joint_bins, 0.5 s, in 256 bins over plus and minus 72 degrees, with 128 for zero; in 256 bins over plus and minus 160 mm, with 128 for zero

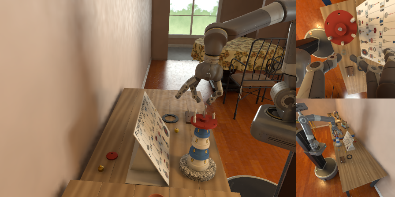R joints -17 -1 28 110 -24 81 9, 361 306 330, 4 1 -100, 97 24 4, 24, tips 0 -24 175, 30 114 165, 0 23 178, -30 113 166. Torso joints 645. Base. Camera 72 1185 759, 50 -75 -43, -83 -56 1

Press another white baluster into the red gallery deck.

141 126 114 137 131 117 129 40 128 128 128 128 132 125 128 128 128 128 134 123 128 128 128 128
